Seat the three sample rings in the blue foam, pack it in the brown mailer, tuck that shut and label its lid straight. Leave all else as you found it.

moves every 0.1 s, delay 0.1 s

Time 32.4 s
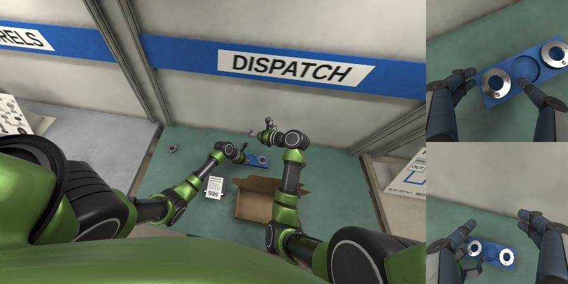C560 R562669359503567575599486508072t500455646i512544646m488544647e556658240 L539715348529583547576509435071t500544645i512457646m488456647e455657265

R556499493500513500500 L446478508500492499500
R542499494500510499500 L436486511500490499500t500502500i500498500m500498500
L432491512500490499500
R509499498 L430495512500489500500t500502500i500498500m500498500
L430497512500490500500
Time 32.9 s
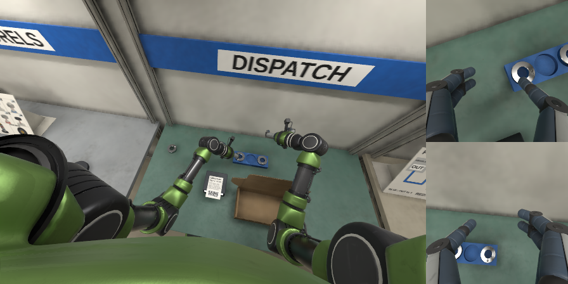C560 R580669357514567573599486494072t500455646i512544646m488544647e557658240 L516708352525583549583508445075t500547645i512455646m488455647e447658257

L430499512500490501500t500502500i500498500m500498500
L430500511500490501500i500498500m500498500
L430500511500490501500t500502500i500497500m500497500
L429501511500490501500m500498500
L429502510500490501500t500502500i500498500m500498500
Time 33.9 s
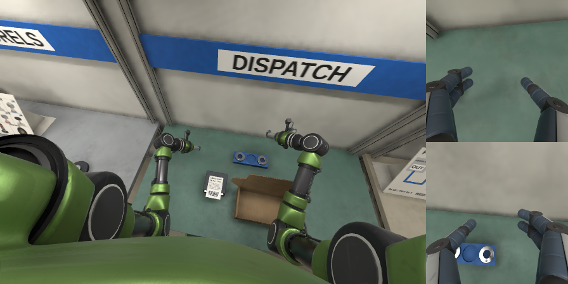C560 R581669357515567573599486493072t500455646i512544646m488544647e557658240 L455709363510583555595508470084t500551645i512450646m488450647e444659251

L431505506500491501500
L435505505500492501500
L449503504500494501500
L469502502
L486500500500498501500
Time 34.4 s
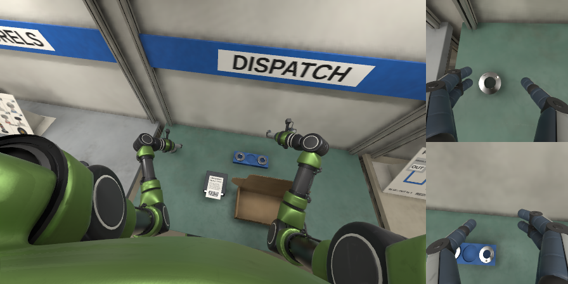C560 R581669357515567573599486493072t500455646i512544646m488544647e558658240 L432711365504583556598509480085t500551645i512450646m488450647e443658256

hold
L499499499500499501500
hold
hold
hold
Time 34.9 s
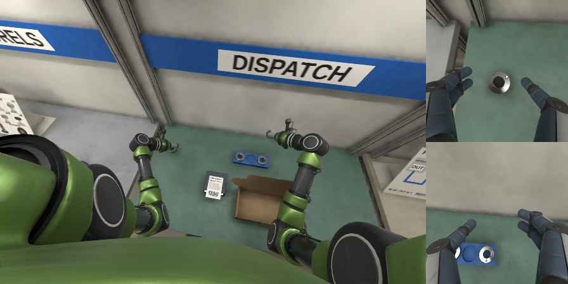C560 R581669357515567573599486493072t500455646i512544646m488544647e557658240 L430711365503583556598510481085t500551645i512450646m488450647e442658257

hold
hold
L501509500i500501500
L502519500t500497500i500503500m500503500
L503530501t500493500i500506500m500505500
L502536501t500497500i500504500m500503500
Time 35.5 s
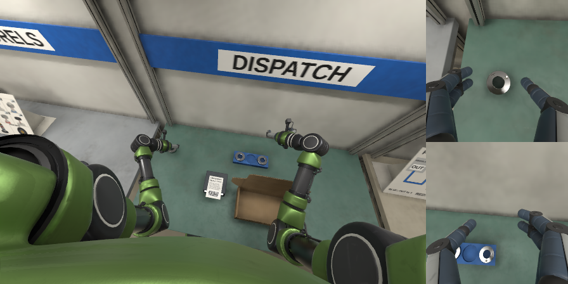C560 R581669357515567573599486493072t500455646i512544646m488544647e557658240 L431717366503583556598510481077t500547645i512453646m488453647e442658257

L502535500t500494500i500505500m500504500
L501529499t500484498i500513499m500512499
L500518498t500499500i500501500m500502500
Lt500504500
hold
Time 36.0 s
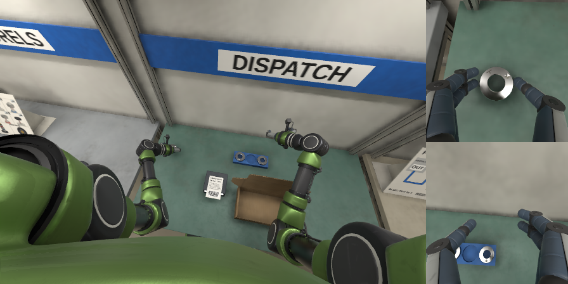C560 R581669357515567573599486493072t500455646i512544646m488544647e558658240 L431727366503583556598510481070t500544645i512457646m488457647e442658259

L500500499t500494500i500506500m500505500
Lt500488500i500512500m500512500
Lt500488500i500512500m500512500
Lt500488500i500512500m500512500
Lt500499500m500501500
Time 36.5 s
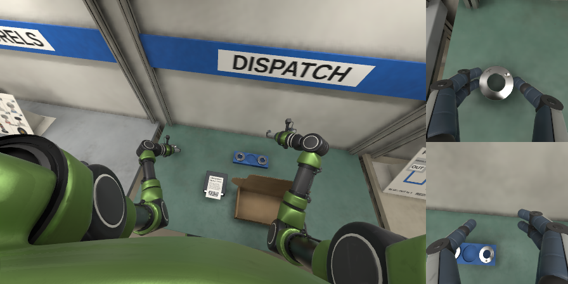C560 R581669357515567573599486493072t500455646i512544646m488544647e557658240 L431727366503583556598510481051t500535646i512470646m488464647e442658259

Lt500488497i500507499m500510498
Lt500475492i500513496m500521495
Lt500466487i500519494m500529492
hold
Lt500467488i500522493m500532491
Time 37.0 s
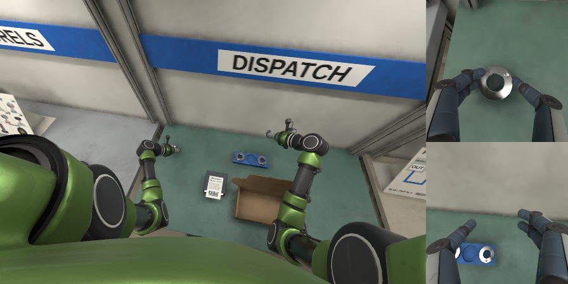C560 R581669357515567573599486493072t500455646i512544646m488544647e557658240 L431727366502583556598510481047t500532644i512471646m488464647e442658259

Lt500468488
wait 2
L500487500
L503475499500501500500
L517465497500504500500
L535464493500508500500
L553470490500512500500
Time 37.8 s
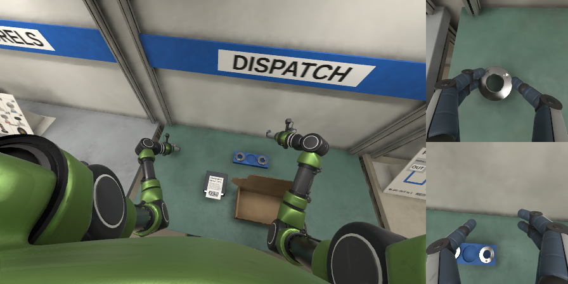C560 R581669357515567573599486493072t500455646i512544646m488544647e558658240 L434720365504583556597510479047t500532644i512472646m488463647e443658256

L563476489500514500500
L568482488500515499500
L570486487500515499500
L570489487501516499500
L571491487501516499500
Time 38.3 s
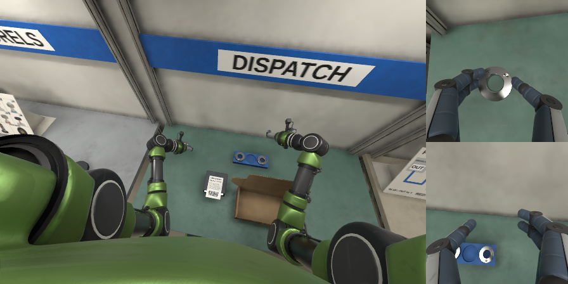C560 R581669357515567573599486493072t500455646i512544646m488544647e557658240 L463711360515583554591510459047t500532644i512472646m488463647e444659251

L571493486500517499500
L571494487500517499500
L571495487500517499500
L571496487500517499500
L571496488500518500500
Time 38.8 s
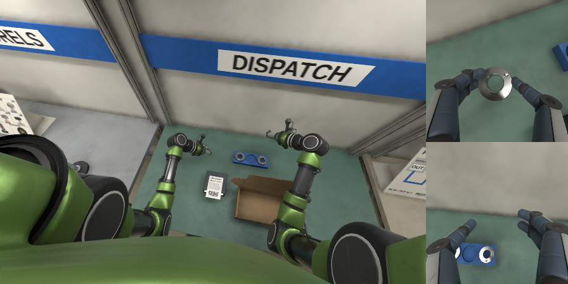C560 R581669357515567573599486493072t500455646i512544646m488544647e557658240 L492709355527583549579510439047t500532644i512472646m488463647e445659254

L571497488500518500500
L572498488500519499500
L572499488500519499500
L572500488500519499500
L571501488500519499500
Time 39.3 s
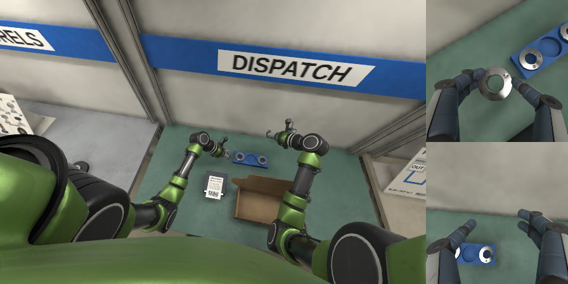C560 R581669357515567573599486493072t500455646i512544646m488544647e557658240 L519709351538583541562510422047t500532644i512472646m488463647e451657264

L571502489500519499500
L570503489500520499500
L566504490500519500500
L558504491500517500500
L540502494500512500500
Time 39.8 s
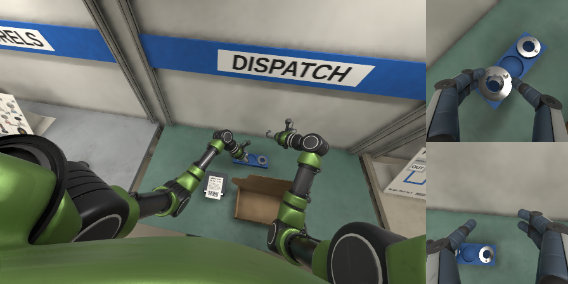C560 R581669357515567573599486493072t500455646i512544646m488544647e557658240 L547711346547583530540510409047t500532644i512472646m488463647e464652277

Lt500469489i500523492m500533490
hold
hold
hold
hold
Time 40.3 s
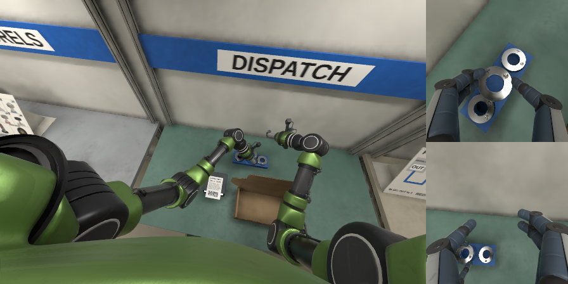C560 R581669356515567573599486493072t500455646i512544646m488544647e557658240 L555711345550583526532510406047t500532644i512472646m488463647e468651280

hold
hold
hold
R499499499
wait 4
L498499499
hold
hold
L500507498
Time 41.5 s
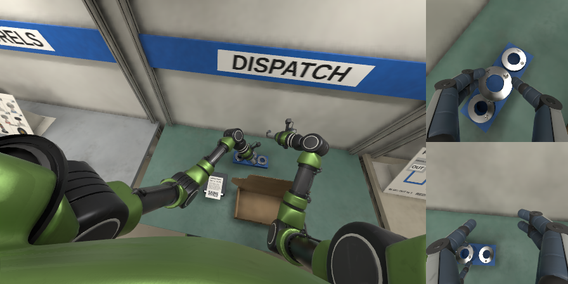C560 R581669357515567573599486493072t500455646i512544646m488544647e557658240 L555712345550583526532510406047t500532644i512472646m488463647e468651280

L502514497
L502520497
L502520498
L501517498
L500514498t500476493i500517494m500526493
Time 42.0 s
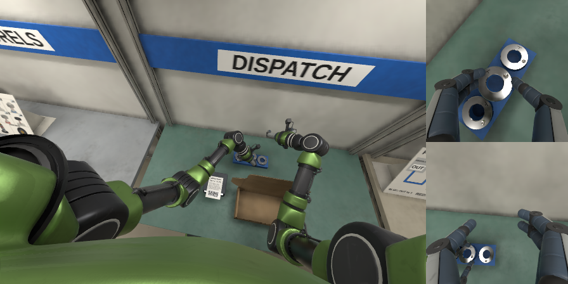C560 R581669357515567573599486493072t500455646i512544646m488544647e557658240 L556719344550583526532510406047t500532644i512472646m488463647e469650281

Lt500492499i500506499m500509499
Lt500501500i500499500m500499500
Lt500502500i500498500m500498500
L499501499t500503500i500496500m500497500
Lt500504500i500495500m500497500
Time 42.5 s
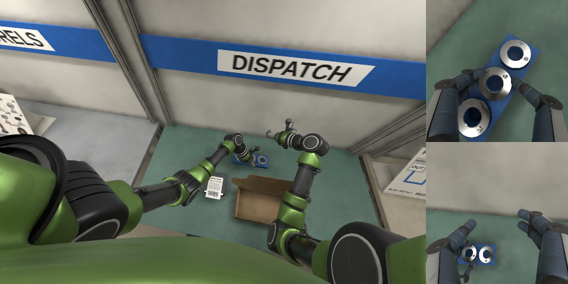C560 R581669357515567573599486493072t500455646i512544646m488544647e557658240 L556721344550583526532510406050t500533644i512471646m488461647e470650282

Lt500510501i500488500m500493500
Lt500512501m500494500
Lt500512501m500498499
Lt500510500m500502499
Lt500508500
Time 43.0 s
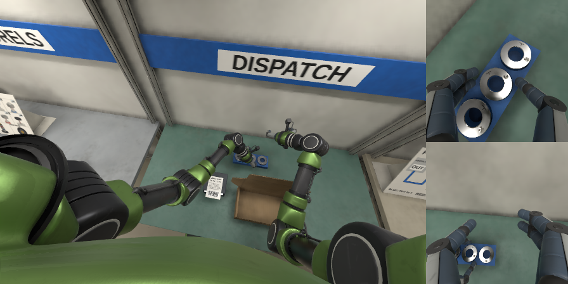C560 R581669357515567573599486493072t500455646i512544646m488544647e557658240 L556721345550583526532510406069t500543645i512459646m488456647e470649282

Lm500502500
Lt500499500
Lt500493500i500503500m500504500
Lt500484499i500510499m500511499
Lt500478497i500515498m500517498
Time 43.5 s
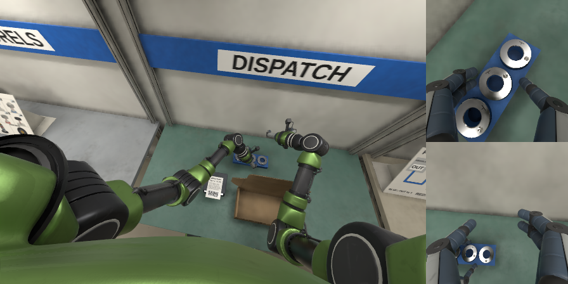C560 R581669357515567573599486493072t500455646i512544646m488544647e557658240 L556721344550583526532510406069t500545645i512460646m488458646e470650282

Lt500484498i500511499m500512499
L499493501t500489499i500505500m500508500
L499481501t500497500i500495501m500503500
L499473500505507501500t500508501i500486501m500495500
L499472499513520504500t500514502i500485501m500490501
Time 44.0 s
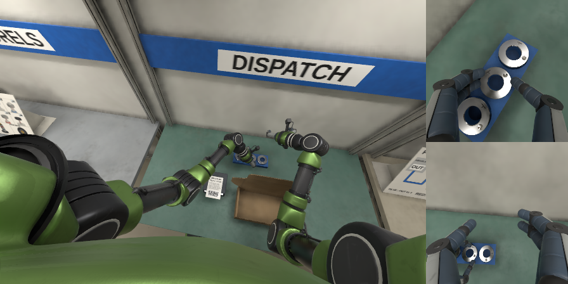C560 R581669357515567573599486493072t500455646i512544646m488544647e557658240 L556718344550583525532510406048t500533644i512469646m488466646e469650281

L498476498520534508500t500508501i500492500m500494500
L496480498524544510500t500507500i500492500m500493500
L495483498525549512500t500506500i500493500m500494500
L494485498525552512500t500506500m500494500
L493487497524553512500t500506500i500494500m500494500
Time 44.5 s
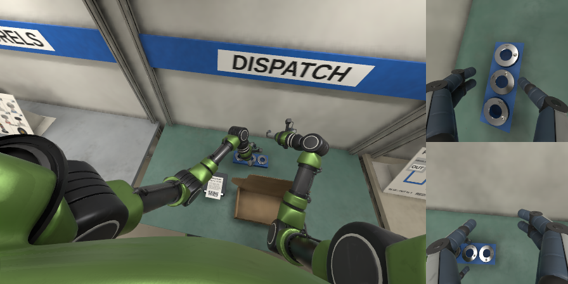C560 R581669357515567573599486493072t500455646i512544646m488544647e557658240 L555709344554582521472541413078t500548645i512453646m488453647e472649282

L493487496522553512500
L492489496521553512500t500505500i500495500m500495500
L491490495521553511500
L491492495520554510500t500504500i500496500m500496500
L491495494520554509500i500497500m500497500
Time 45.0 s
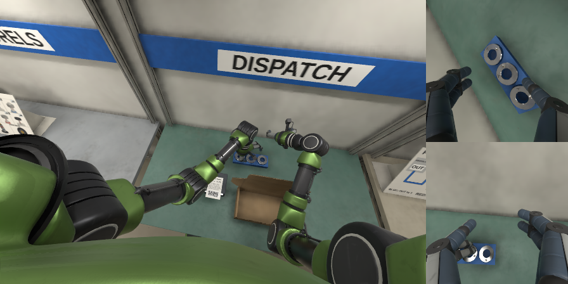C560 R581669357515567573599486493072t500455646i512544646m488544647e557658240 L552705342552585507419552472090t500554645i512447646m488447647e475647282

L493499495520554509500t500504500i500496500m500496500
L496504497520554508500
L500507500520554508500t500504500i500496500m500496500
L503508502520555507500
L505508503520555506500
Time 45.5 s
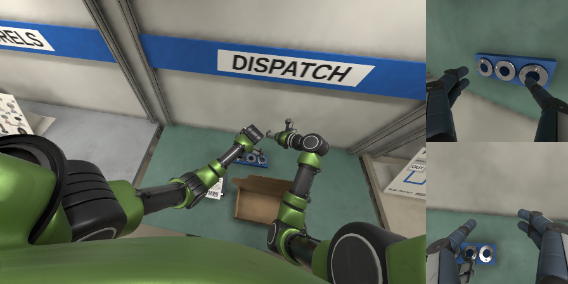C560 R581669357515567573599486493072t500455646i512544646m488544647e557658240 L551706341543590495420541543099t500559646i512442647m488442647e476649279

L505508503520555505500
L505507504520555504500
L505507505521556503500
L505505505521554502500
L504504505520550501500
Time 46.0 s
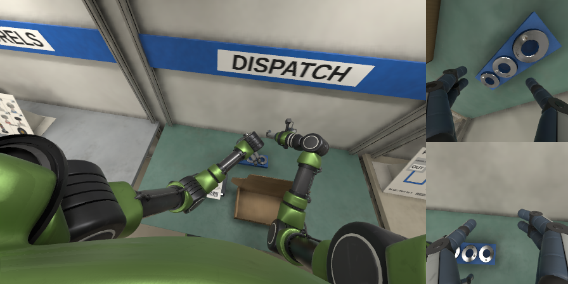C560 R581669357515567573599486493072t500455646i512544646m488544647e557658240 L553710343530595491484514598101t500560646i512441647m488441647e473651275

L502502505516539500500
L501501503510523500500
hold
hold
L499499499
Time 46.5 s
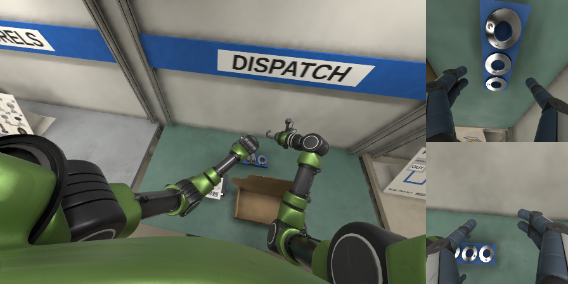C560 R581669357515567573599486493072t500455646i512544646m488544647e557658240 L554710345527596495518500598102t500560646i512441647m488441647e470652273

hold
hold
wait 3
L500509500t500499500i500501500
L501520500
L501531500t500493501i500505501m500505501
